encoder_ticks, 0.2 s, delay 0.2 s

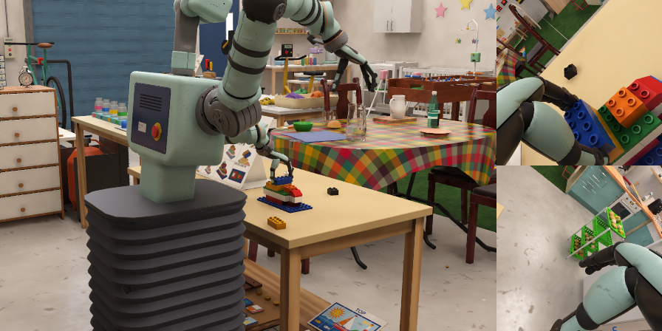R joints 28 147 3 126 136 -71 85, 369 -312 434, 0 0 -100, 91 -42 0, 81, tips 13 -10 103, 18 89 104, 3 90 105. L joints 43 46 -49 118 54 -97 97, 475 134 84, 3 -6 -100, -100 1 -3, 57, tips 12 -5 105, 17 -75 107, 3 -75 105. Torso joints 249. Base. Camera -724 -1472 563, 54 82 -21, 83 -55 0
2363,3718,2077,3479,3598,1235,3020,81,13,-10,103,18,89,104,3,90,105,2542,2567,1492,3393,2661,939,3155,57,12,-5,105,17,-75,107,3,-75,105,249,0,0,2048

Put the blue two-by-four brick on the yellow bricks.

2360,3719,2080,3475,3601,1234,3018,81,13,-10,103,18,89,104,3,90,105,2531,2562,1482,3377,2640,962,3145,42,15,-43,97,17,-56,107,3,-58,102,248,0,0,2048
